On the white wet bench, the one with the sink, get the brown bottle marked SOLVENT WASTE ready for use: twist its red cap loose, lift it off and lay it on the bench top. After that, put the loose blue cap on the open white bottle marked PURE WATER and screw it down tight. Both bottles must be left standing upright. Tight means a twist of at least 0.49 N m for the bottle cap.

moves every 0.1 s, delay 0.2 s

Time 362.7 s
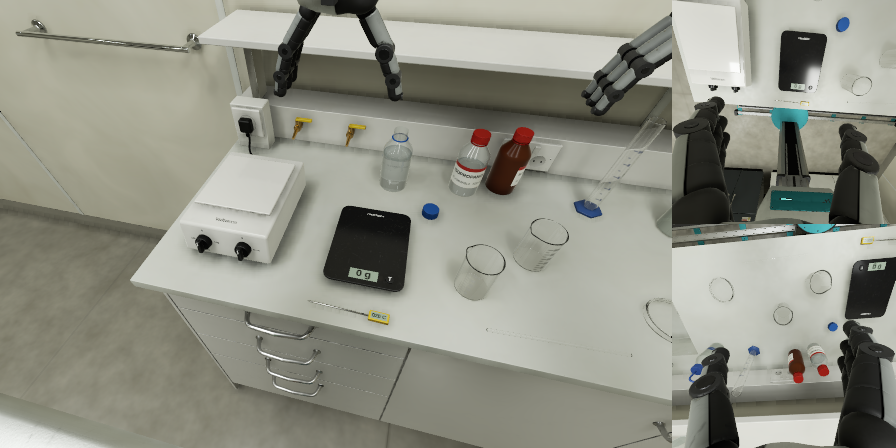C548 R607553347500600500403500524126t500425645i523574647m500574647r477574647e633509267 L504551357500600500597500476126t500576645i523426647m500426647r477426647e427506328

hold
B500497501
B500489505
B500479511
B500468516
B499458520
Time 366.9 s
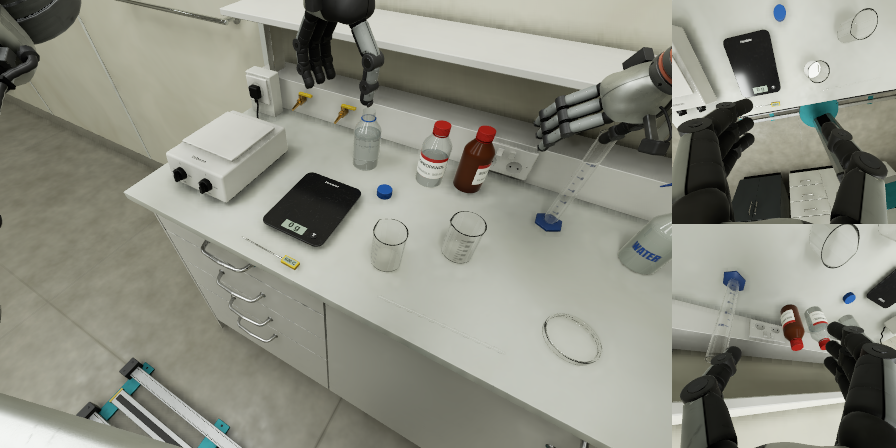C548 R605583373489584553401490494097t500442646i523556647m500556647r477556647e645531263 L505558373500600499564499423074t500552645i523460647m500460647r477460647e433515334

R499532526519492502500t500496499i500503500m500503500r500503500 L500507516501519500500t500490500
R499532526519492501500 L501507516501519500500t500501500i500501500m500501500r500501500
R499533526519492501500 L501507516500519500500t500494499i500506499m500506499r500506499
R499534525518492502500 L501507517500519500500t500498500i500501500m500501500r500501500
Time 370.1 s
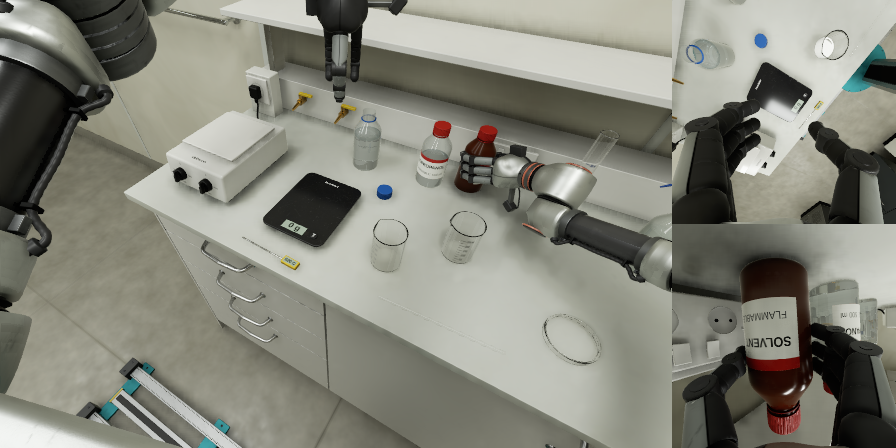C548 R594628418465537586407500462068t500453645i523538647m500538647r477538647e624584286 L506566392500600500492500400056t500538645i523465647m500465647r477465647e445524338

Rt500534492i500481496m500481496r500481496
Rm500480496
hold
hold
R500496500
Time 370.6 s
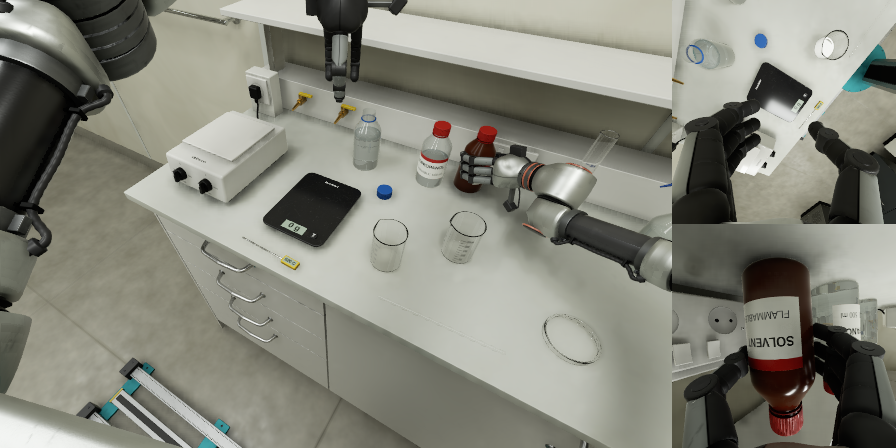C548 R594628418465537586407500462065t500455645i523538647m500538647r477538647e624584286 L506566392500600500492500400056t500538645i523465647m500465647r477465647e445524338

R499490500
R498481497
R496474492
R491472483
R485472475
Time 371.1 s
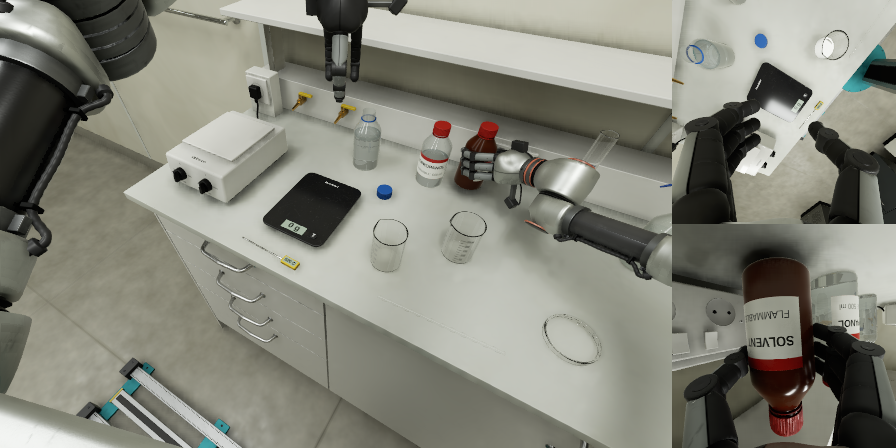C548 R593624417465537586407500462065t500455645i523538647m500538647r477538647e626581285 L506566392500600500492500400056t500538645i523465647m500465647r477465647e445524337

R481475468
R477479465
R471485467
R466489470 L501500500
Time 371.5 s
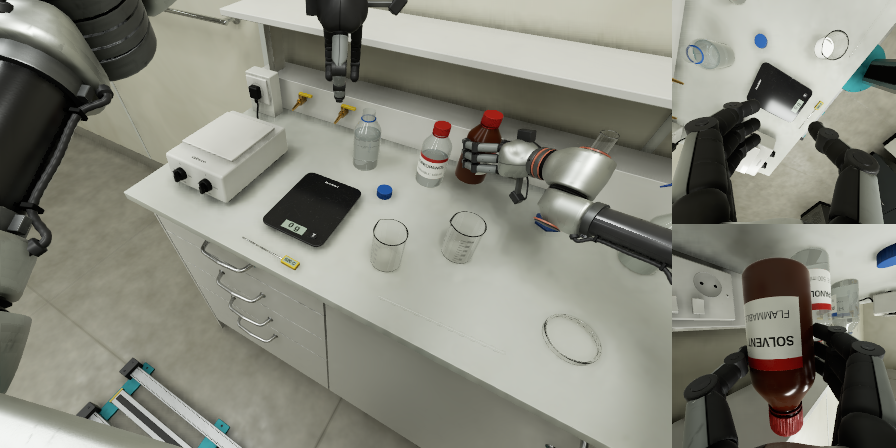C548 R587612407465538586407500462065t500455645i523538647m500538647r477538647e635580277 L506566392500600500492500400056t500538645i523465647m500465647r477465647e445524338

R460494474 L504501499500501500500
R457499477 L508502496500503500500
R456501478 L517504492500506500500
R455500479 L527506488500509500500
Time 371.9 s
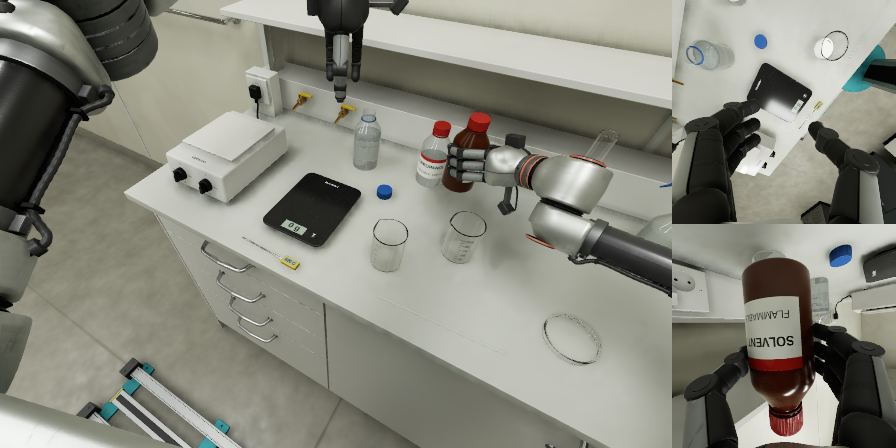C548 R570607392465538586407500462065t500455645i523538647m500538647r477537647e637586272 L507566391500600500491500400056t500538645i523465647m500465647r477465647e446524338

R455500479 L537507484500512500500
R456500478 L542508481500514500500
R461500480 L542510481500514500500
R467500484 L537512483500513500500
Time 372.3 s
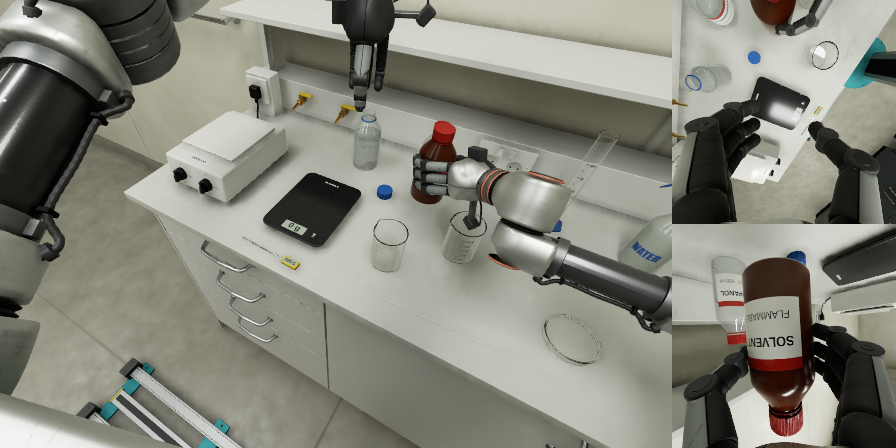C548 R550607383465537586407500462065t500455645i523538647m500538647r477537647e631593275 L520569385500600500476500403056t500538645i523465647m500465647r477465647e456526337

R476500489 L528514487500510500500
R484500493 L518515492500506499500
R493500497 L509514496500503499500
L503511498
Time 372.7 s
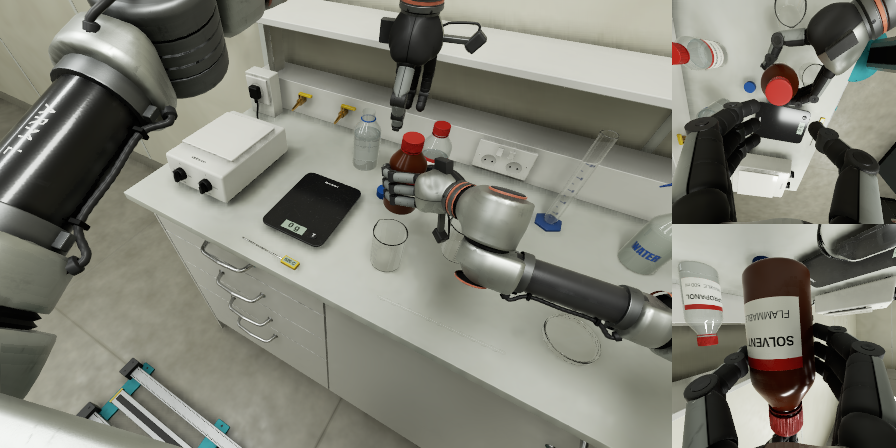C548 R538607377465537586407500462065t500455645i523538647m500538647r477537647e626597278 L534574379499600500460500408056t500538645i523465647m500465647r477464647e464528336

L500506500
hold
L500500500
hold
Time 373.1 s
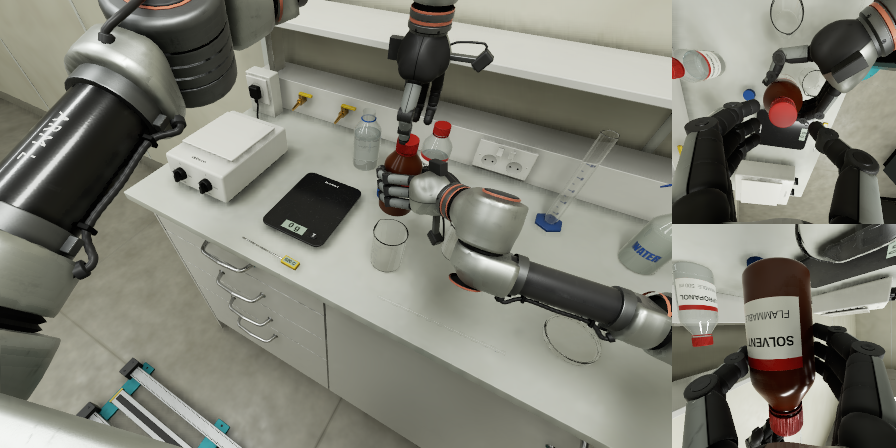C548 R536607376465537586407500462065t500455645i523538647m500538647r477537647e625597278 L536578378500600500458500409056t500538645i523465647m500465647r477464647e465530336

hold
L500503500500501500500
L500507499500503500500
L500512499500505500500
L501515499500506500500t500497500i500503500m500503500r500503500
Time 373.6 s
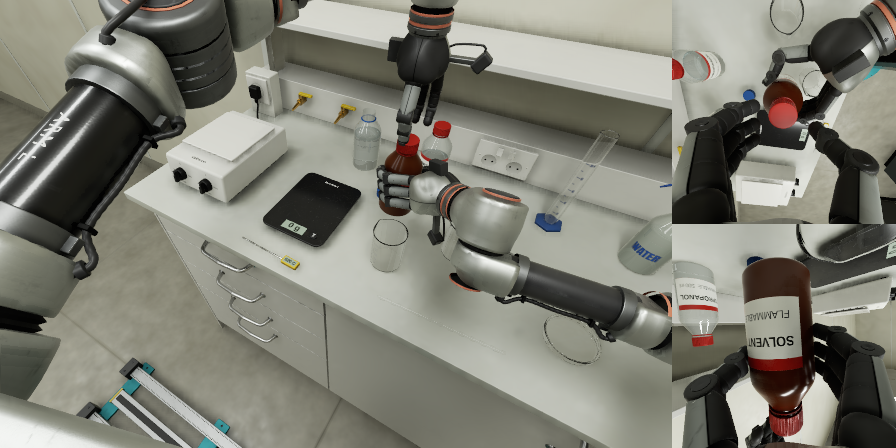C548 R536607376465537586407500462065t500455645i523538647m500538647r477537647e625597278 L536579377500600500457500410056t500538645i523465647m500465647r477464647e465531336

L501515499500505500500t500492500i500509500m500509500r500508500
L501512499500504500500t500488500i500512500m500512500r500512500
L500507500t500488500i500512500m500512500r500512500
L500503500500501500500t500487500i500512500m500501500r500512500
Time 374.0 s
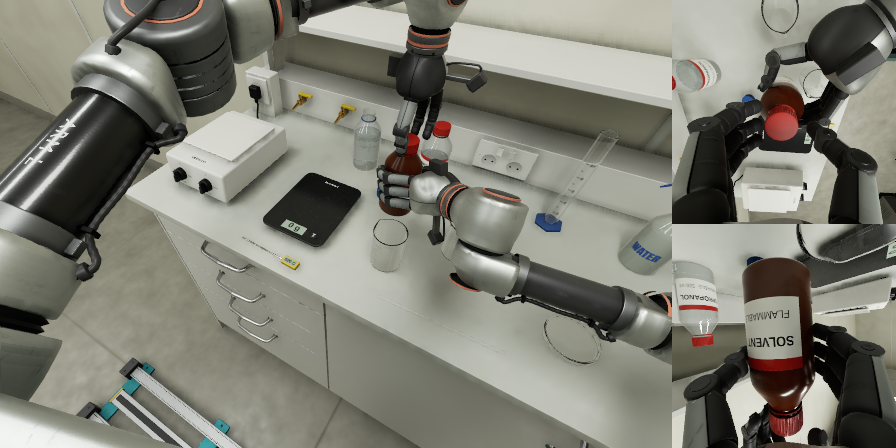C548 R536607376465537586407500462065t500456645i523538647m500538647r477537647e625597278 L537586377500600500449500414044t500533645i523471647m500471647r477471647e464534337

Lt500496500i500501500m500501500r500500499
Lt500493497i500502498m500506498r500501498
Lt500484493i500506497m500515496r500506497
Lt500474487i500513495m500520494r500513496
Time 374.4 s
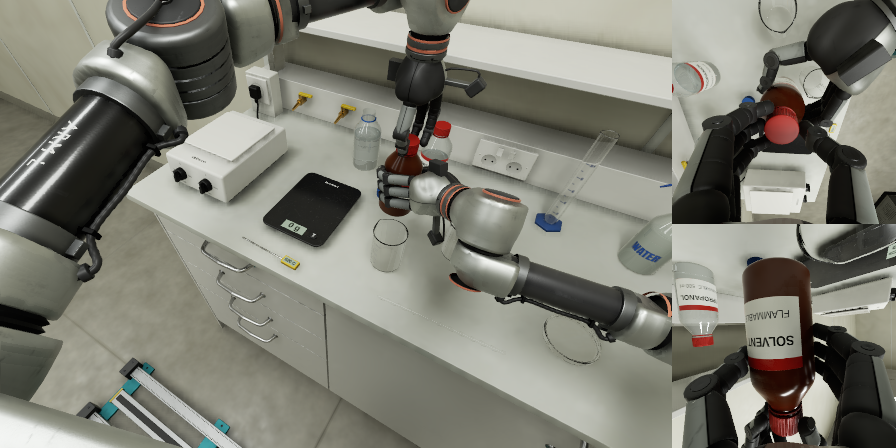C548 R536607376465537586407500462065t500455645i523538647m500538647r477537647e625597278 L537587377500600500448500414035t500525645i523479646m500472647r477478646e464534338

Li500511496m500520494
Lt500474488i500509497m500525493r500511497
Lt500475489i500508498
hold
hold
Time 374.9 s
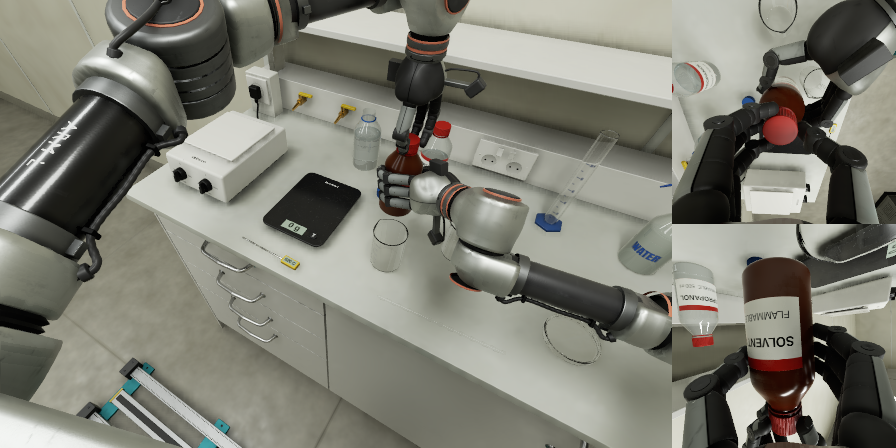C548 R536607376465537586408499462065t500455645i523538647m500538647r477537647e625597278 L537587377500600500448500414032t500522643i523486644m500472647r477484645e463534338

hold
L500500500500498500500e501496499
L500500500500489500500
L500499499499478500500
L501500499499464500500
L501500500500453500500
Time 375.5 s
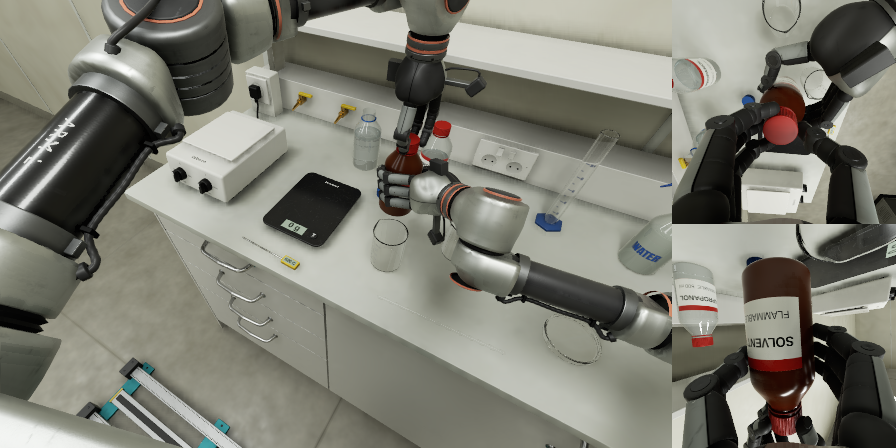C548 R536607376464537586408499462065t500455645i523537647m500538647r477537647e626597278 L537587377500600501458501409032t500522643i523486644m500472647r477484645e463533337

L501500500500449500500
L501500500499448500500
L501499501499448500500
L501499501500449500500
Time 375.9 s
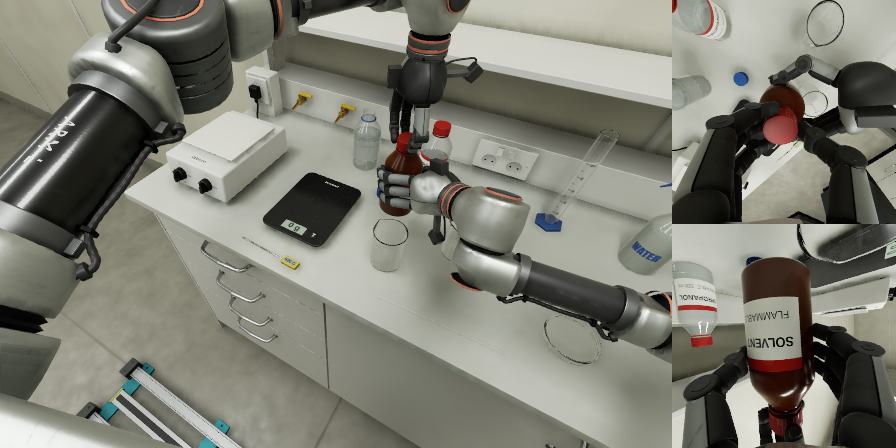C548 R536607376464538585408500461065t500455645i523537647m500538647r477537647e626597278 L537587377500600501516501401032t500522643i523486644m500472647r477485645e464532337

L501500500500449500500
L501500500499449500500
R500500500 L500499501500449499500e502495499
L500499501500449499500
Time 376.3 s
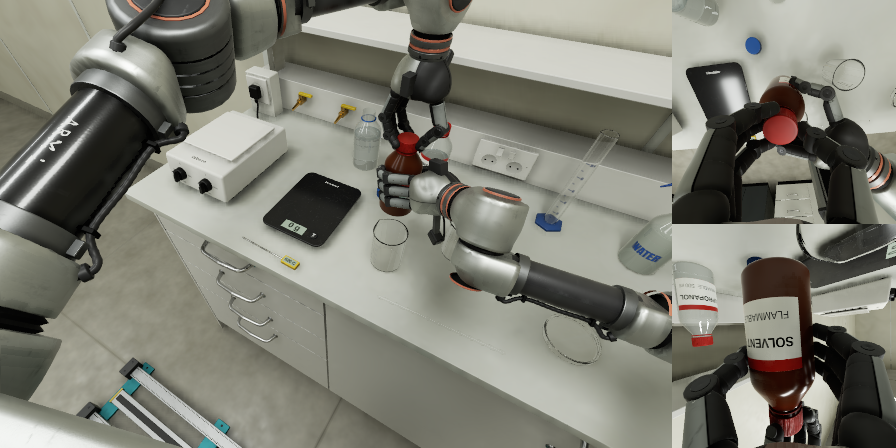C548 R536607376465538586408500462065t500455645i523537647m500538647r477537647e625597278 L537586377500600500586501449032t500522643i523486644m500472647r477485645e465532336

L500499501500449499500
L500500501500448500500
L499500501500448500500
L499499501500449499500
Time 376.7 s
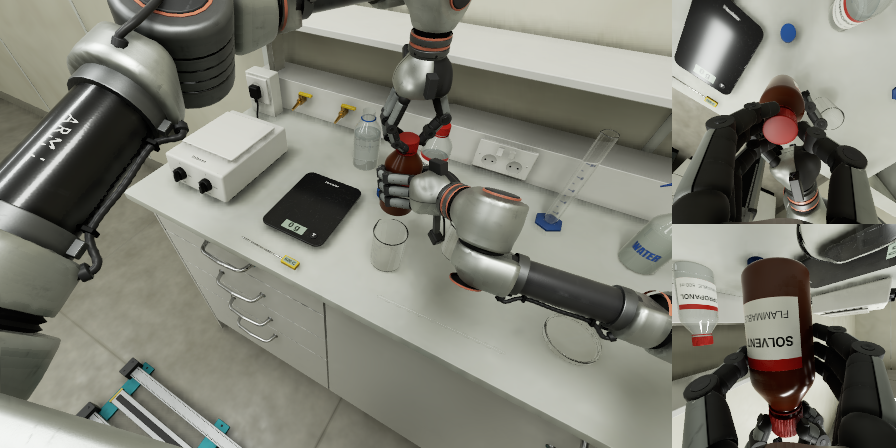C548 R536607376465537586408500462065t500455645i523537647m500538647r477537647e625597278 L538586378500600501599500515032t500522643i523486644m500472647r477485645e466530336

L499499501500449499500
L499499501500449499500
L499499500500449499500e500493499
L499500500500449500500t500476490i500508497m500526492r500509496
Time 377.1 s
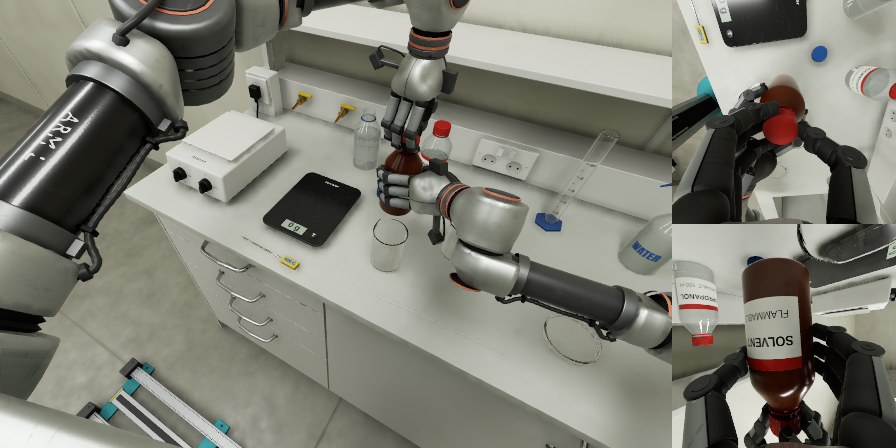C548 R536607376465537586408500462065t500455645i523537647m500538647r477537647e625597278 L537586378500600500552500586032t500522643i523486644m500472647r477485645e466529335

L499500499500449500500
L499499499500449499500
L498499500500449499500
L498499499500449500500
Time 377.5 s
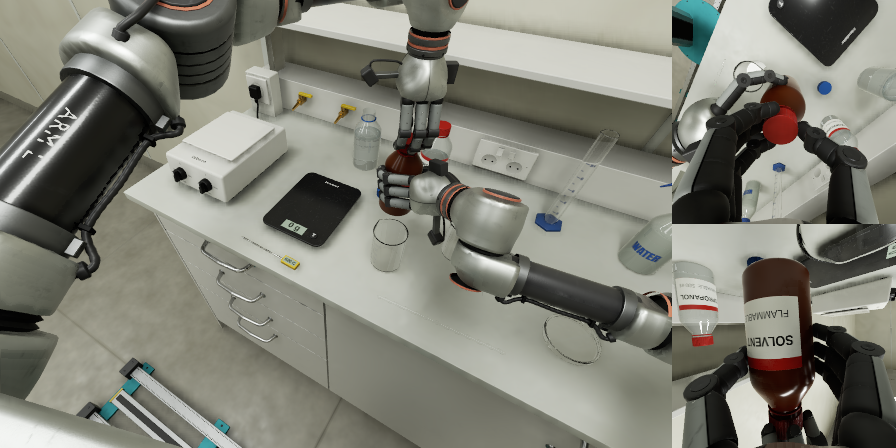C548 R536607376465537586408500462065t500455645i523537647m500538647r477537646e625597278 L537586378500600500486500599032t500522643i523486644m500472647r477485644e466527335

L499499499500449500500
L500499499500449500500
L500499499500449500500
L500499499500451500500
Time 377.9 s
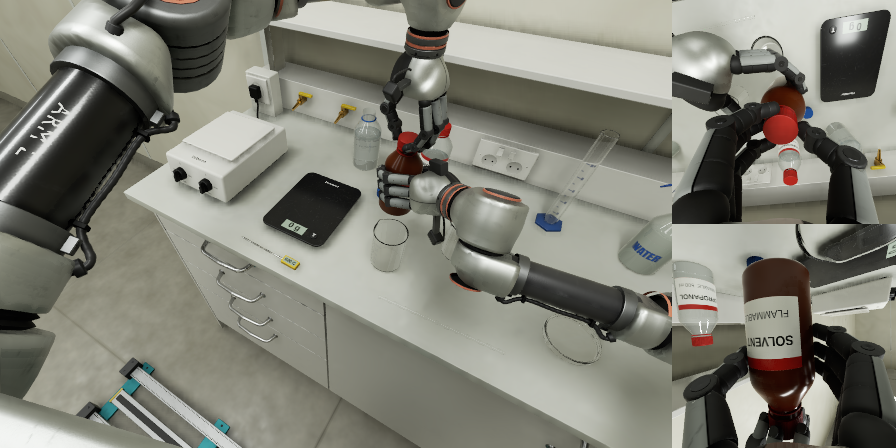C548 R536607376465537586408500462065t500455645i523537647m500538647r477537646e625597278 L536586378500600500415500553032t500522644i523486644m500472647r477485644e465525334

L500500499500460500500e501493497
L500500499500471500500
L500498499500484500500
L500496500
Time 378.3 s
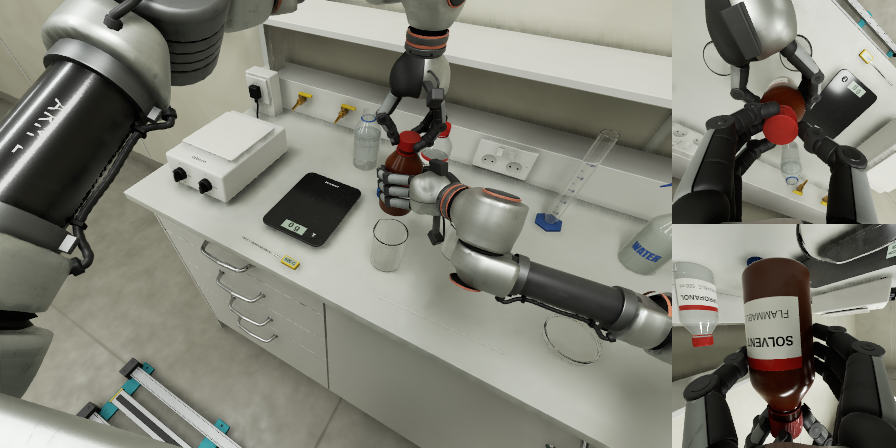C548 R536607376465537586407500462065t500455645i523537647m500538647r477537646e625597278 L536586377500600500400500495032t500522644i523486644m500472647r477485644e466523333

L500497500
hold
hold
L500496500
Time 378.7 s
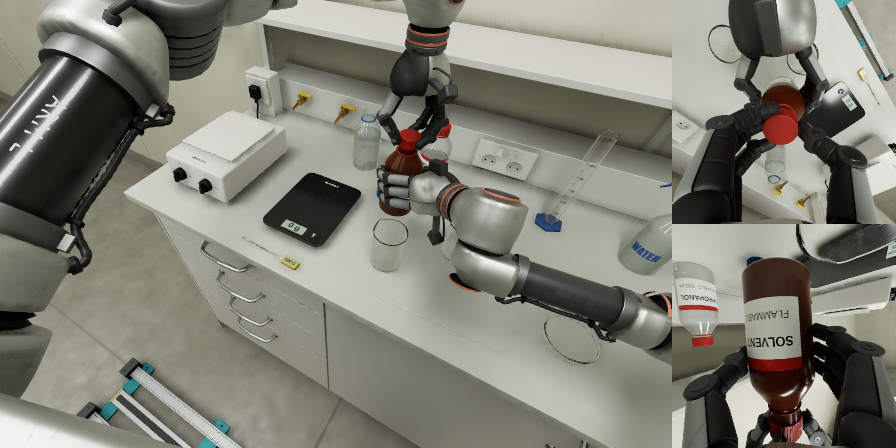C548 R536607376465537586407500462065t500455645i523537647m500538647r477537646e625597278 L536585377500600500402500481032t500522644i523486644m500472647r477485644e466522333

L500491500
R501500501 L501487498
R504500502 L502485494
R512500505 L506487485
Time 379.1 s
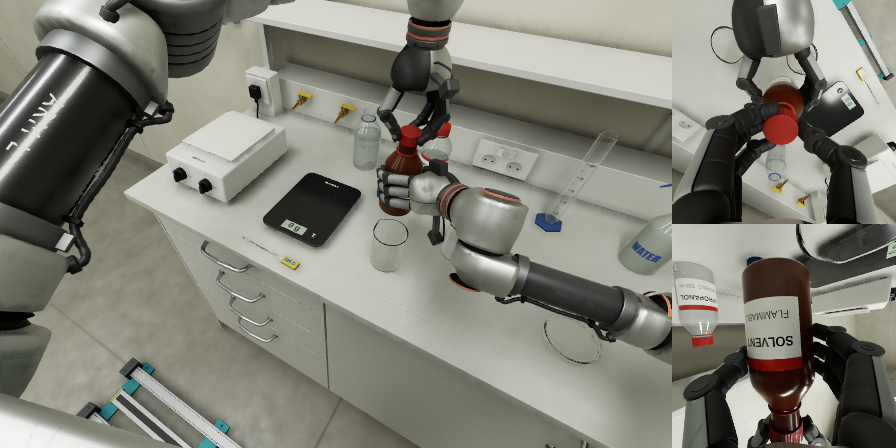C548 R536607377465537586407500462065t500455645i523537647m500538647r477537646e625597278 L536581377500600500402500481032t500522644i523486644m500472647r477485644e466521332

R522500510 L510492476
R532499515 L514503468500502500500
R539499519 L516513464500505500500
R544500521 L514526466500508500500
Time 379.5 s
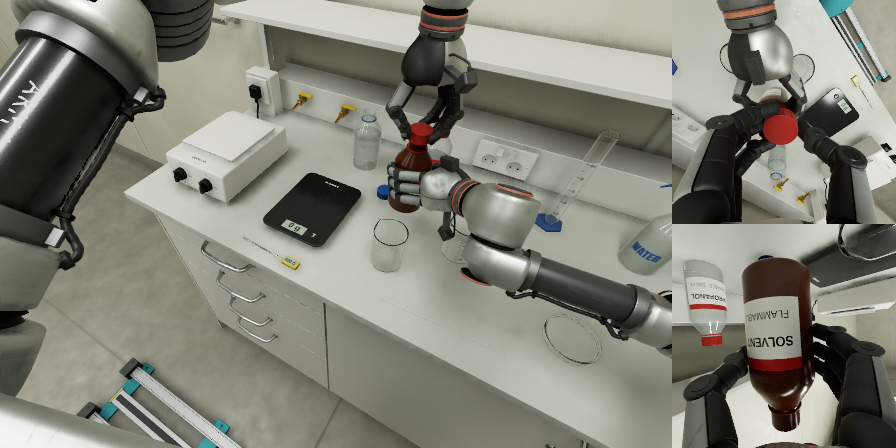C548 R545607381465537586408500462065t500455645i523537647m500538647r477537646e630594276 L540578367500600500402500482032t500522644i523486644m500472647r477485644e466516331

R545500522 L511536471499511500500t500477491i500508496
R545501522 L509544475499514500500
R544501523 L509548478500516499500
R543502523 L509549478500516499500
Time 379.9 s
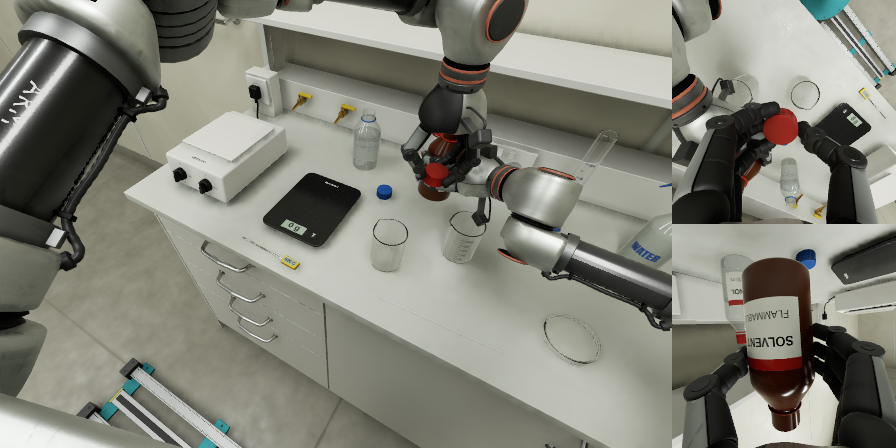C548 R565607390464537586408500462065t500455645i523537647m500538647r477537646e636588272 L545593354500600500400500499032t500522644i523486644m500472647r477485644e467519331

R540504524 L509548478500515500500
R536509528 L508548478500515500500
R530514532 L508548479500516500500
R524519534 L507549482499516500500
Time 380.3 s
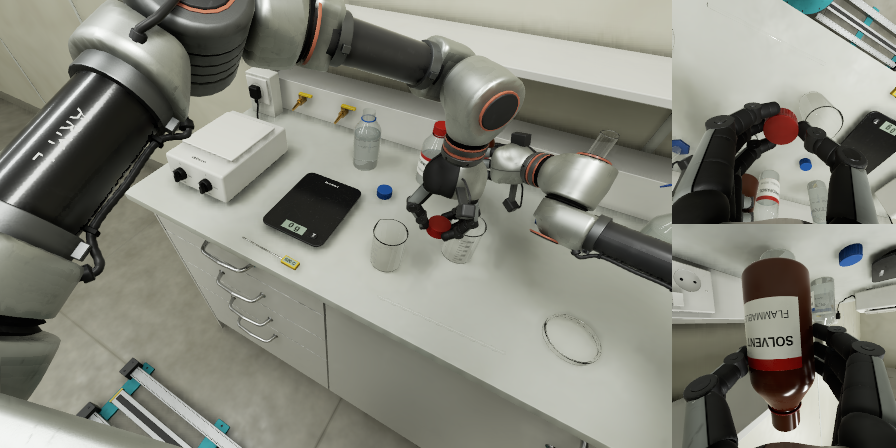C548 R583609401464537586408500462065t500455645i523537647m500538647r477537646e637582274 L549615344500600500403500522032t500522644i523486644m500472647r477485644e471529334

R520523534 L505549485499515500500
R515526527 L503546491500513500500
R510528519 L502540495501511499500t500482494i500506498m500520495r500507498
R505525510 L501529497501507499500t500494498i500502499m500507498r500502499
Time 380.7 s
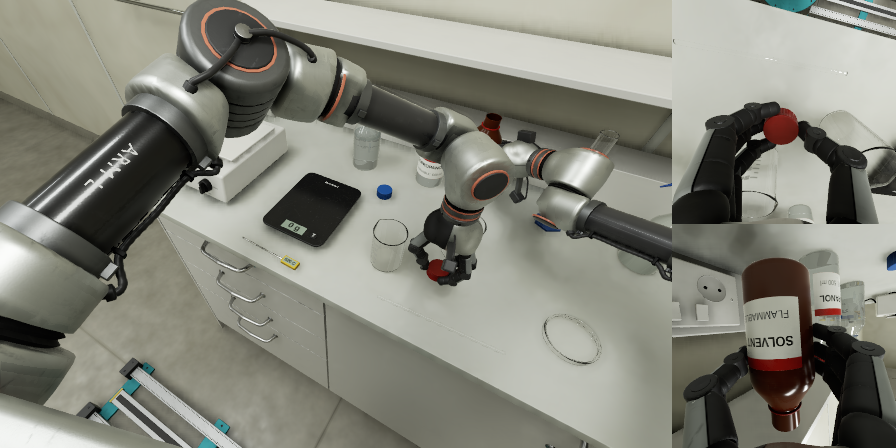C548 R591617414464537586408500462065t500455645i523537647m500538647r477537646e632579281 L551634337500600499409500542032t500522644i523486644m500472647r477485644e476538334

R502520504t500525496i500486498m500486498r500487498 L500519499500504500500t500501500i500499500m500499500r500499500e505511499
R500514500t500509500i500495500m500495500r500495500 L500510500t500501500i500499500r500499500e503505499
R500508499t500499500i500501500m500501500r500501500 L500504500t500501500i500498500m500498500r500498500e500502500
R500502500t500499500i500501500m500501500r500501500 L500501500t500502500i500498500m500498500r500498500
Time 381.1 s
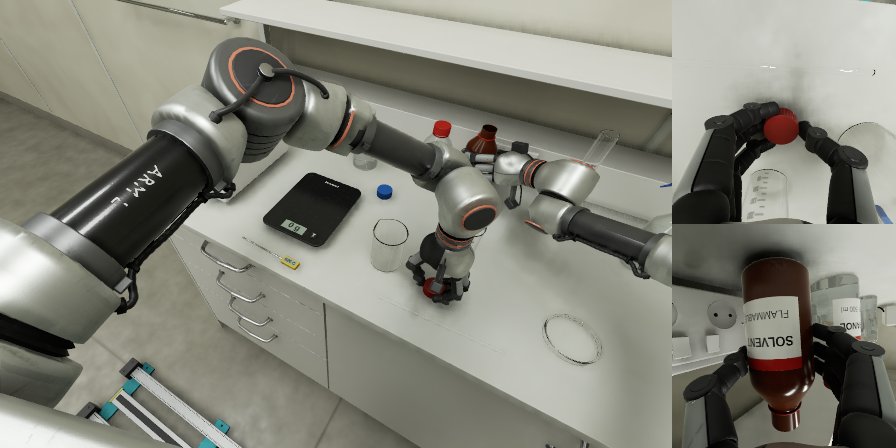C548 R594627418464537586408500462066t500455645i523537647m500538647r477537647e625582286 L552645337500600500414500551035t500524644i523485644m500471647r477484645e479547334

Rt500499500i500502500m500502500r500502500 Lt500506500i500492500m500495500r500491500
Rt500498500i500502500m500502500r500502500 Lt500511500i500482501m500491499r500483501
R500501500t500495500i500507500m500507500r500507500 Lt500509501i500479502m500493500r500480502
Rt500491500i500511500m500511500r500512500 Li500487502m500498500r500489502
